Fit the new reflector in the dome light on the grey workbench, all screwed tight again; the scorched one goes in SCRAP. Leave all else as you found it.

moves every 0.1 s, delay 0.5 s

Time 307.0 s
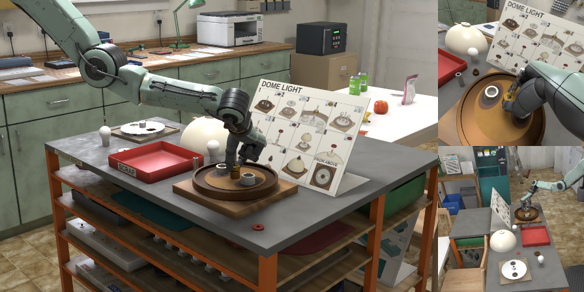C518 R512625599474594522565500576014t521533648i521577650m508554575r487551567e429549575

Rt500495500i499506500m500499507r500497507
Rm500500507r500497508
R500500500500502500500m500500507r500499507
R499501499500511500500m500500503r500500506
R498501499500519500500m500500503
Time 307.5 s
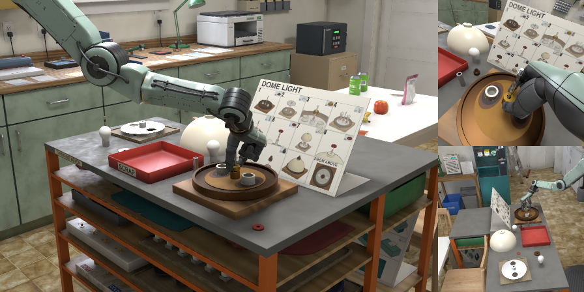C518 R512625599474594522565500576020t520529649i520583650m508554578r487550569e429549575

R497500500500524500500m500500503
R498499500500527500500
R498500499500528500500
R498501499500529499500m500500502
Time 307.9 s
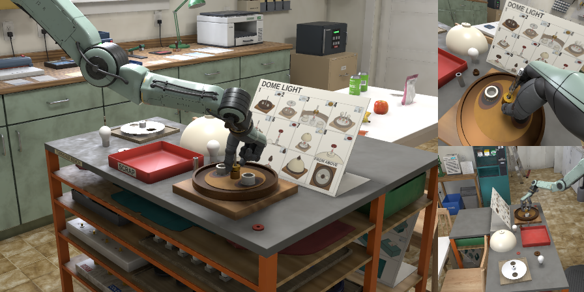C518 R512625598476594525573500568023t520527648i520585650m508553585r487548578e426552575

R498501499500529499500
R497500500500528500500
R498500501500527500500
R498501501500526500500
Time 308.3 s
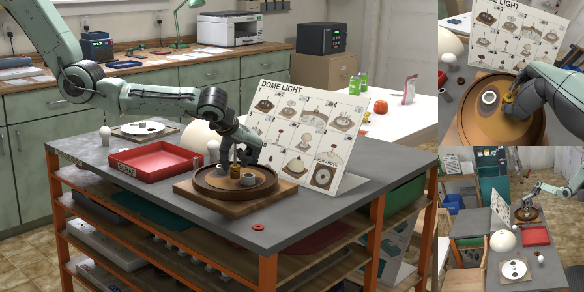C518 R512625598487594532593501538023t520527648i520585650m508553588r487548579e409563579

R498500500500525500500
R499500500499524500500
R499501501499523500500
R498501501499523500500
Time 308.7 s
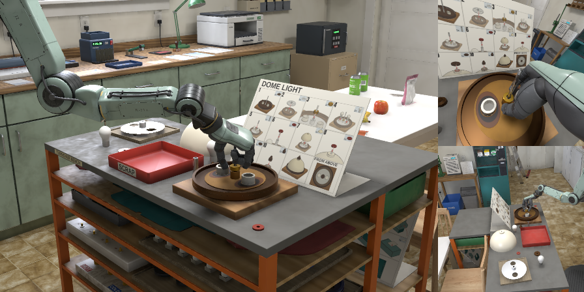C518 R511625598503594535599500490023t520527648i520585650m508553589r487548579e394569584

R498501501499523500500
R499500502499523500500
R499500502500524500500
R499501502500526500500
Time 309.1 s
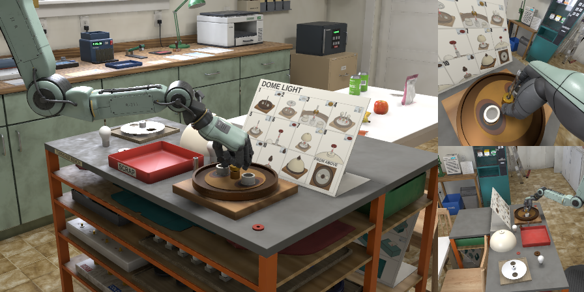C518 R511625598515594531589501454023t520527648i520585650m508553589r487548579e388571588

R499501502499528501500
R499500502499529501500
R499501502499529501500
R499501503500529501500
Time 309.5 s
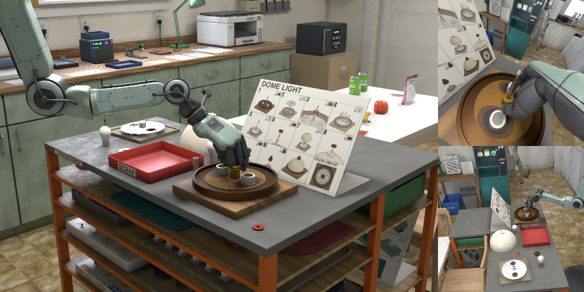C518 R511625598525594525570500429023t520527648i520585650m508553589r487548579e387572591

R500500503500529501500
R500500502500529502500
R500500503500529502500
R500500503500529502500i500498500
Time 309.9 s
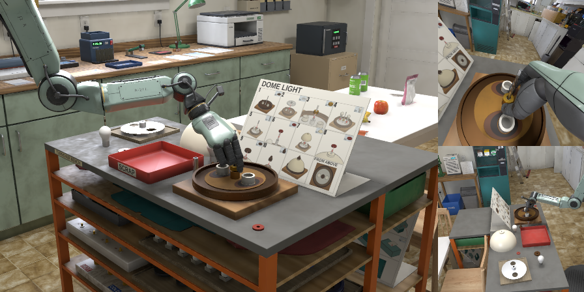C518 R510625598534594510527500404023t520527648i520585650m508553589r487548579e395569596

R500500503500527502500t499504500i500495500
R501500502500524502500t500507500i501491500
R501500501500520502500t500510500i501494500
R500499501500511501500t500509500i501494500
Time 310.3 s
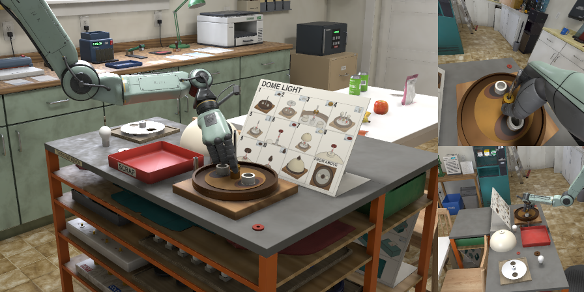C518 R510625599535593497488501401023t520527648i520585650m508553589r487548579e409562604

Rt500499500i500498500
Rt501503499i501492498m500499499r500500499
R499500499500497501500t501509497i502487496m500500496r500500496
R500500499500488500500t501513496i502486495
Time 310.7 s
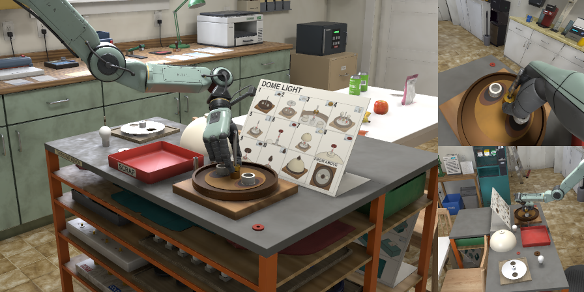C518 R510625599531594484453500412014t520532649i521578650m508553589r487548579e426550610

R499499499500481500500t501515496i502486496m500500496r500500496
R499499498500476500500m500500496r500500497
R499499498500473500500r500500497
R499499497500471499500m500500496r500501497
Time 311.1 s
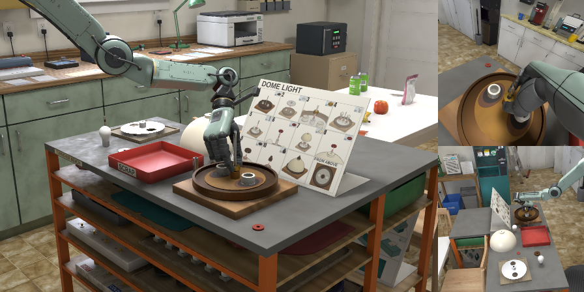C518 R510625599530594484452500412012t520533649i521576650m508553588r487548578e426549610

R500499497500470499500m500500496r500501497
R500499498500470499500
R500499498500471499500m500500497r500501497
R500499498500471499500m500500497r500501497
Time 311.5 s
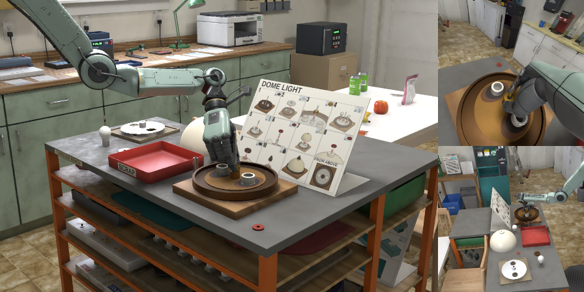C518 R510625599533594495485500401012t520533648i521575650m508553583r487548573e412561605

R500499498500471499500
R501499497501471499500m500501498r500501498
R501499498501473499500
R501499498500474499500
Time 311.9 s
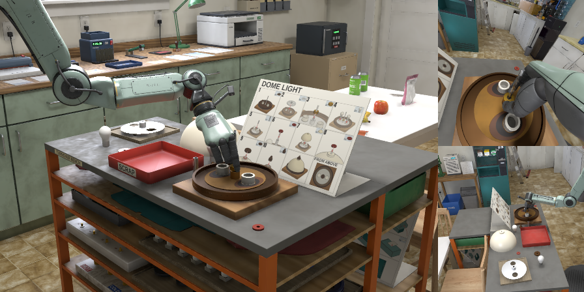C518 R511625599531594512535500406012t520534648i521576650m509553578r487550570e397568597

R501499498500475499500
R501499498501476499500
R501499498501477499500
R501499499501477500500
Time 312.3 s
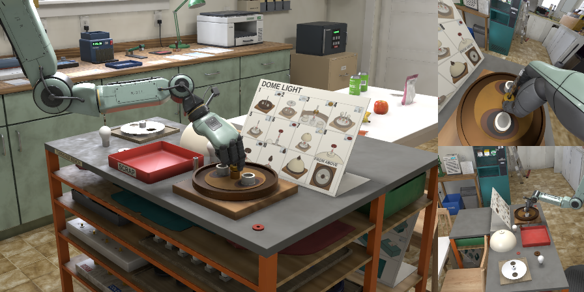C518 R511625598524594523567501426012t520534648i521576650m509554576r487551567e388571591

R501499499500476500500
R502499499500476500500
R502499499501476500500
R502499499501474500500
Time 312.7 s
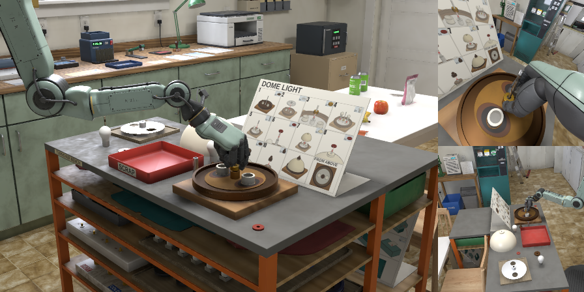C518 R511625598514594531592500460012t520534648i521576650m509554576r487551567e387572588

R502499499501473500500
R502499499501472500500
R502499500500471500500
R502499500500471500500
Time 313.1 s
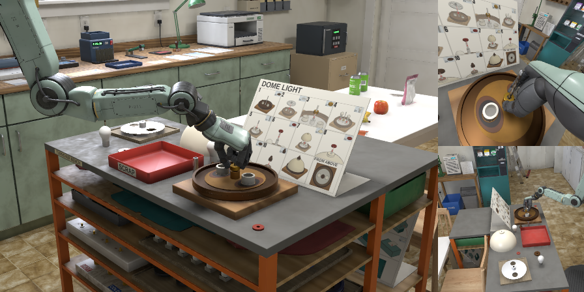C518 R511625598503594534600500491012t520534648i521576650m509554576r487551567e393570585

R502499500501471501500t499513497r500501500
R502499500501473501500
R502499500500476500500
R501498500500480500500t500508498i501492498
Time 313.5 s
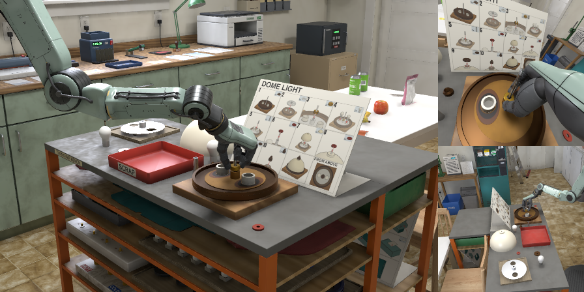C518 R512625599487594531592500539012t520534648i521576650m509554576r487551567e407564580

R501498500500488501500t500501500i500499500
Rt500499500i500501500r500499500
R500499499500499500500
Rt500499500i500501500
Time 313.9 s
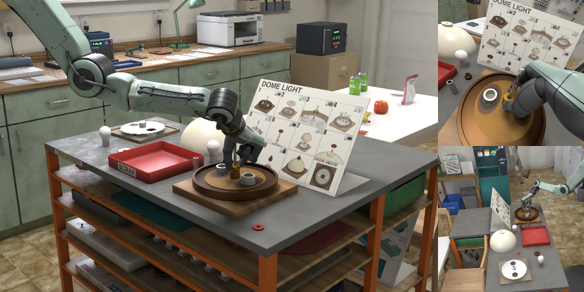C518 R512625599476594524570500571012t520534648i521576650m509554576r487552567e424554576

hold
Rt500496500i500503500
Rt500495500i499507499m500499506r500499505
Ri499507499m500498509r500497507
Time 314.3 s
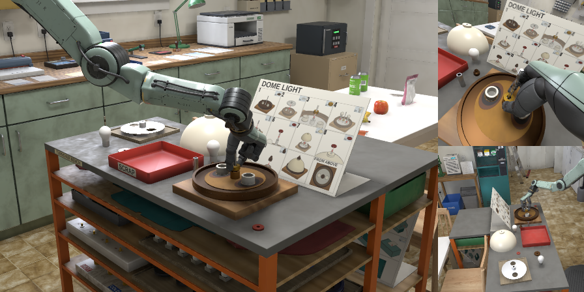C518 R512625599474594522565500576015t520532649i521578650m509554576r487551567e429549575

Ri499504500m499499510r500498509
R500500500500504500500m499500507r500499507
R500500500500513500500m500499504r500500505
R498500499500520500500m500500503r500500503
R497500499500524500500r500500502
